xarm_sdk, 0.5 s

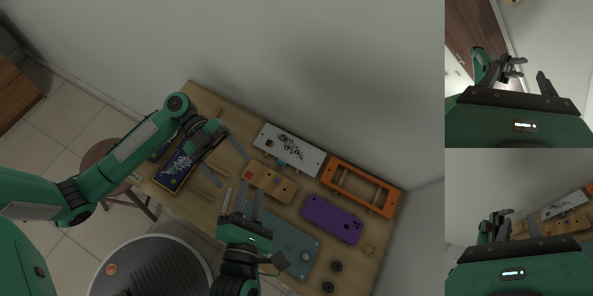R 494 31 236, 70 70 -13, 52 -63 -58, 35. L 488 98 220, 8 -100 -3, 88 6 47, 82. Base. Camera 365 -61 804, 21 34 -91, 84 -55 -1
right.set_servo_cartesian([494.0, 30.6, 236.3, -103.0, -53.7, -34.3])
right.set_gripper_position(268)
left.set_servo_cartesian([487.7, 98.3, 219.9, 93.5, 61.6, 7.9])
left.set_gripper_position(634)
base.move(0.0, 0.0, 0.0)

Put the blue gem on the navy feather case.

right.set_servo_cartesian([531.9, 41.1, 180.1, -136.6, -55.9, -14.3])
right.set_gripper_position(208)
left.set_servo_cartesian([461.0, 161.6, 213.2, 118.3, 74.2, 42.9])
left.set_gripper_position(850)
